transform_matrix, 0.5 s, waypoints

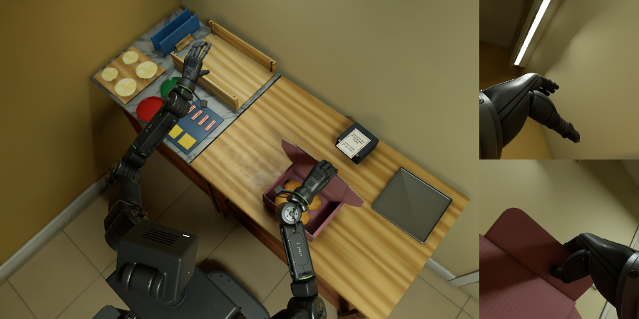R 627 -29 284, 85 -1 -52, 52 -1 85, 6, tips 13 29 104, 18 50 104, 3 45 104, -10 46 102, -23 59 92. L 640 495 403, 88 24 -41, -38 -16 -91, 81, tips 13 10 103, 18 -89 104, 3 -90 105, -11 -90 102, -24 -88 86. Base. Camera 122 -218 1382, 28 34 -90, 67 -74 -7
right matrix: 0.013 0.520 0.854 0.627 1.000 -0.010 -0.009 -0.029 0.004 0.854 -0.520 0.284; gripper: 0.006; thumb: 0.013 0.029 0.104; index: 0.018 0.050 0.104; middle: 0.003 0.045 0.104; ring: -0.010 0.046 0.102; little: -0.023 0.059 0.092
left matrix: 0.284 -0.377 0.882 0.640 -0.957 -0.164 0.238 0.495 0.055 -0.912 -0.407 0.403; gripper: 0.081; thumb: 0.013 0.010 0.103; index: 0.018 -0.089 0.104; middle: 0.003 -0.090 0.105; ring: -0.011 -0.090 0.102; little: -0.024 -0.088 0.086
base: 0.000 0.000 0.000

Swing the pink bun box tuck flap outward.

right matrix: 0.013 0.129 0.992 0.606 1.000 -0.008 -0.012 -0.029 0.007 0.992 -0.129 0.247; gripper: 0.000; thumb: 0.014 0.039 0.101; index: 0.017 0.044 0.103; middle: 0.004 0.041 0.103; ring: -0.010 0.043 0.101; little: -0.024 0.054 0.092
left matrix: 0.284 -0.380 0.880 0.641 -0.957 -0.164 0.238 0.494 0.054 -0.911 -0.410 0.402
